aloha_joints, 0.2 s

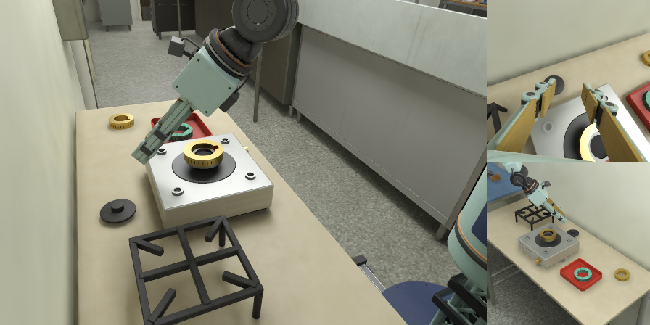R joints 22 38 121 23 -19 -15, 813 -356 167, 53 -35 -77, -53 -85 2, 56. Torso joints 143. Base. Camera 880 247 514, -35 -76 -55, -92 39 5
[0.375, 0.672, 2.103, 0.408, -0.334, -0.257, 0.32, 0.143, 0.000, 0.000, 0.000]

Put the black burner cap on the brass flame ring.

[0.411, 0.731, 2.065, 0.009, -0.340, -0.006, 0.31, 0.143, 0.000, 0.000, 0.000]
